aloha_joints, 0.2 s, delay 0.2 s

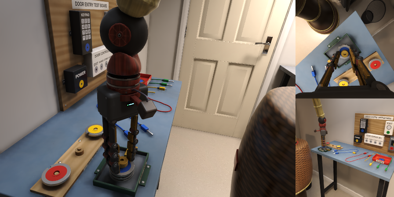R joints -20 13 45 101 1 21 47, 458 158 55, 0 0 -100, 46 89 0, 36. Torso joints 323. Camera 286 455 372, 33 -84 -43, -91 -40 7
[-0.351, 0.233, 0.780, 1.763, 0.010, 0.359, 0.819, 0.27, 0.323]

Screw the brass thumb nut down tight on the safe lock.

[-0.352, 0.228, 0.785, 1.764, 0.004, 0.355, 0.033, 0.00, 0.323]
